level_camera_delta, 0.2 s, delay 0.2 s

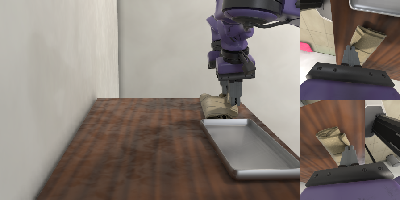R 238 230 1149, 8 96 -26, 99 -9 -3, 2. L 234 231 1013, 10 96 26, -99 10 3, 3. Base. Camera 280, 0 22 98, 100 0 0

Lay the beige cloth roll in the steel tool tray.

R509501499500499499523 L508501499500500499522 B500500500
